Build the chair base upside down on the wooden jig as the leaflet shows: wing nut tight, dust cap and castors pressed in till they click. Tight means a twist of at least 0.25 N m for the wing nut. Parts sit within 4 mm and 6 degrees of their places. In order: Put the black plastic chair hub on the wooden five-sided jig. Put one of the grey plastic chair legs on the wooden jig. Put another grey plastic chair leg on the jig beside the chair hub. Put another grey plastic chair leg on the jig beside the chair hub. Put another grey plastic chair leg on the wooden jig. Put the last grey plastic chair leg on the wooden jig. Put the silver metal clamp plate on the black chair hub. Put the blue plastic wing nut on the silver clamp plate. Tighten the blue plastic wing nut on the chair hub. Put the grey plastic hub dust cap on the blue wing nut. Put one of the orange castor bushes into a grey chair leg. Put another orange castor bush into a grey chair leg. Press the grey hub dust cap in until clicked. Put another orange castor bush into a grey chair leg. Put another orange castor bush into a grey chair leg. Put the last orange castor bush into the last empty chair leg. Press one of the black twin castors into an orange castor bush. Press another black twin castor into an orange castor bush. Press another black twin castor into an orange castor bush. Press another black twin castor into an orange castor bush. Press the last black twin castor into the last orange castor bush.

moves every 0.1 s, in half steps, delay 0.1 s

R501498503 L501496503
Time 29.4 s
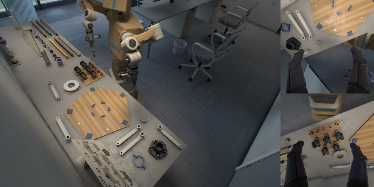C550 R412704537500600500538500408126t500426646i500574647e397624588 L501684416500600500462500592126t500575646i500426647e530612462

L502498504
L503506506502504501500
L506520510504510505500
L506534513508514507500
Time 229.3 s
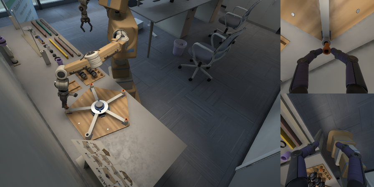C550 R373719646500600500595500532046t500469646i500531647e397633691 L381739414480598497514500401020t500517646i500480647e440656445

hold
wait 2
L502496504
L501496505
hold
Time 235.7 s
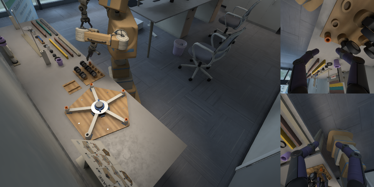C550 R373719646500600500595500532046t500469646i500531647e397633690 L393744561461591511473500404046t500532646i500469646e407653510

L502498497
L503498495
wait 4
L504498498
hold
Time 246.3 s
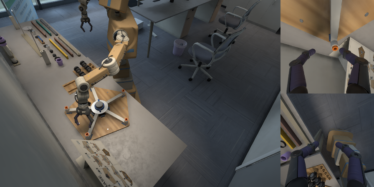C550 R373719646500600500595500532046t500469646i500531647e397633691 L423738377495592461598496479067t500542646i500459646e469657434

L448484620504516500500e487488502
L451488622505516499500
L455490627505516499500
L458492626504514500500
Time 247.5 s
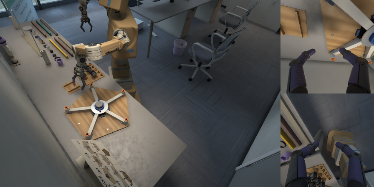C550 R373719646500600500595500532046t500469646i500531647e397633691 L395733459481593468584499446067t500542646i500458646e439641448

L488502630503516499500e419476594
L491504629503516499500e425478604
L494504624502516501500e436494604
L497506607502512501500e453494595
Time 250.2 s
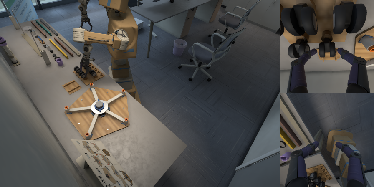C550 R373719646500600500595500532046t500469646i500531647e397633691 L391746509474593474570499428055t500536646i500464646e410643490

L503514499t500495500i500505500
Lt500495500i500505500
Lt500495500i500505500
Lt500500501i500500501
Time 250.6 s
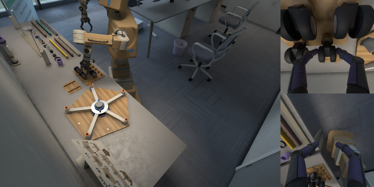C550 R373719646500600500595500532046t500469646i500531647e397633691 L391749509474593474570500428044t500530646i500469647e409646491

Lt500487496i500520494
Lt500473489i500539483
L503494499t500463482i500551471
L503476499
L502456497t500464483i500551471
L504444486500498500500e516452484
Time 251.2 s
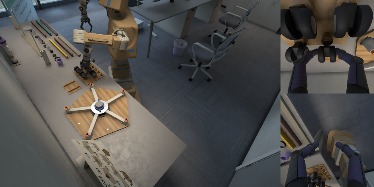C550 R373719646500600500595500532046t500469646i500531647e397633691 L391747509474593474570500428040t500527645i500471646e410645490

L503440467500496500500
L505444433500492500500
L506454399500488500500
L509466382500486500500
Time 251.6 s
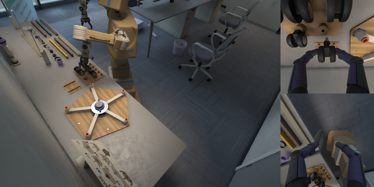C550 R373719646500600500595500532046t500469646i500531647e397633691 L391737504474593474571500430040t500527645i500471646e415634482

L512476377498486499500e567486407
L516480375498484499500e572492413
L519482374500484500500e578502418
L519486377500486500500e582522421
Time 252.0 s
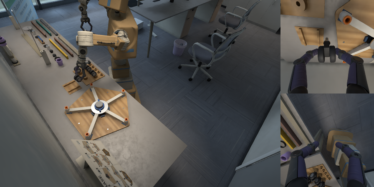C550 R373719646500600500595500532046t500469646i500531647e397633691 L393730475478593471579500439039t500527645i500471646e430631460

L523490374498484499500e582534428
L528492375497484501500e577530444
L529492376497484501500
L532492379497484501500e568534464
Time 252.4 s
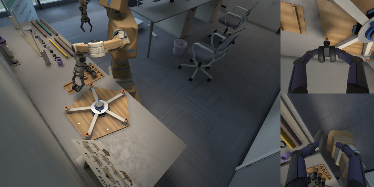C550 R373719646500600500595500532046t500469646i500531647e397633691 L398728447482593469586500448039t500527645i500471646e450637444

L535492381497484501500
L538494381496484500500
L540494382495486501500
L541494383495486501500e538530487
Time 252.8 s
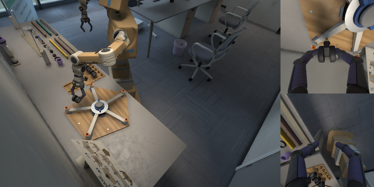C550 R373719646500600500595500532046t500469646i500531647e397633691 L405727420486593467591499459039t500527645i500471646e464644437

L544496382496484502500e527532490
L548496384496484502500e517524494
L551496386495484501500e505520496
L552498389495484501500
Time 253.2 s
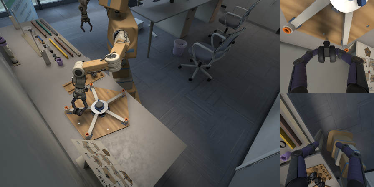C550 R373719646500600500595500532046t500469646i500531647e397633691 L415728394489593465595500470039t500527645i500471646e472650434

L551500393495486501500
L544500410495488501500
L536502428495490501500
L526504448496492500500
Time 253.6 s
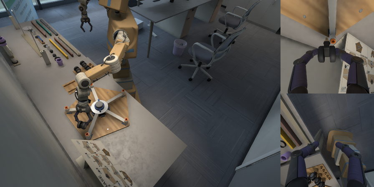C550 R373719645500600500595500532046t500469646i500531647e397633691 L427729371492592462598500480039t500527645i500471646e470653434

L514506469496496500500
L504502486
hold
hold
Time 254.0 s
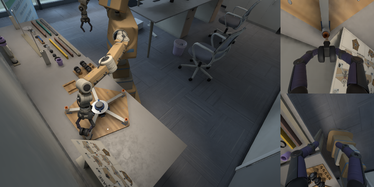C550 R373719646500600500595500532046t500469646i500531647e397633691 L431731362494592461599500483039t500527645i500471646e464655435

hold
hold
L502496504
hold
hold
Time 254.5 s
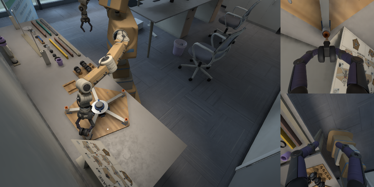C550 R373719646500600500595500532046t500469646i500531647e397633691 L431731362494591460599500483039t500527645i500471646e464655435

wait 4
L500494507
L499494509
hold
L502496504
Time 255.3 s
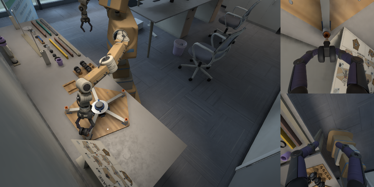C550 R373719646500600500595500532046t500469646i500531647e397633691 L431731363494591460599500483039t500527645i500471646e464655435

hold
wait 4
L502506504501500503500
L503518502
L503526502501500503500
